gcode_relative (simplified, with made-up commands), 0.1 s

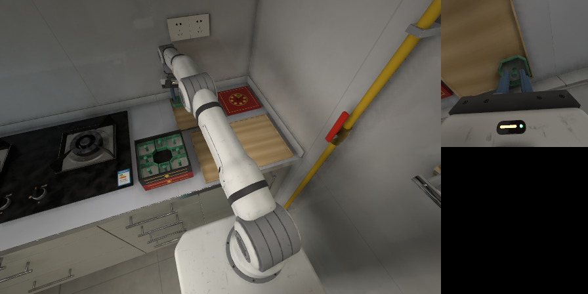R 814 75 44, 0 0 -100, 26 97 0, 21. Base. Camera -6 126 688, 57 -19 -80, -32 -95 0

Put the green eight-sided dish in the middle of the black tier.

G91 G1 X0.0 Y0.0 Z0.0 A0.0 B0.0 C0.0 S7.4
